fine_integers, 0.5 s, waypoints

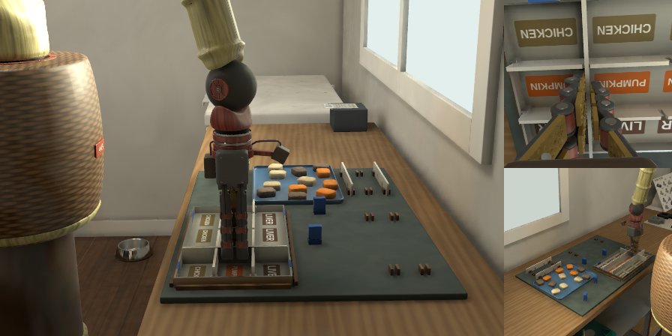R 497 -253 45, 0 -2 -100, -4 100 -2, 3. Camera 583 -1284 487, -5 96 -28, 100 5 -2
49725,-25322,4516,563,-31364,266,311

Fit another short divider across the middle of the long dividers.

49783,-25318,4434,563,-31432,195,2000
